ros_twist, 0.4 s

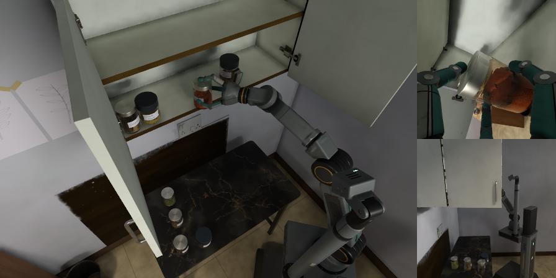R 373 659 801, 14 98 -13, -2 -13 -99, 79, tips 0 -45 147, 43 25 147, -42 24 147. Camera -375 459 1461, 61 15 -78, 23 -97 0

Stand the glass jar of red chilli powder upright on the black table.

twist: {linear: {x: -0.001, y: -0.006, z: 0.000}, angular: {x: 0.00, y: 0.00, z: 0.00}}
gripper: {position: 0.064}
thumb: {thumb_x: 0.000, thumb_y: 0.000, thumb_z: 0.000}
index: {index_x: -0.007, index_y: -0.004, index_z: -0.003}
middle: {middle_x: 0.006, middle_y: -0.003, middle_z: -0.003}
